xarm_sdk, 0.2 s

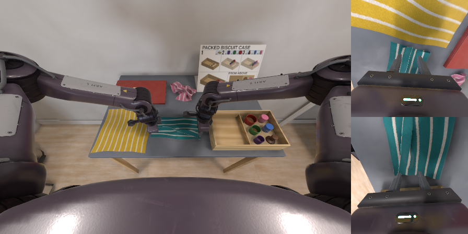R 437 -135 34, 0 0 -100, 100 1 0, 42. L 455 116 45, 27 1 -96, 95 16 27, 42. Base. Head 0 56. Camera 127 0 628, 56 0 -83, 0 -100 0
right.set_servo_cartesian([436.6, -135.2, 34.1, 179.7, -0.1, 90.3])
right.set_gripper_position(328)
left.set_servo_cartesian([455.1, 116.3, 44.7, 164.3, 2.2, 98.9])
left.set_gripper_position(327)
base.move(0.0, 0.0, 0.0)
head.move(0.0, 56.0)

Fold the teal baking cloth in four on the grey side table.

right.set_servo_cartesian([442.0, -132.6, 42.0, 179.8, -0.1, 87.0])
left.set_servo_cartesian([461.8, 115.1, 47.3, 166.8, 3.2, 106.5])
base.move(0.2, 0.0, 0.0)
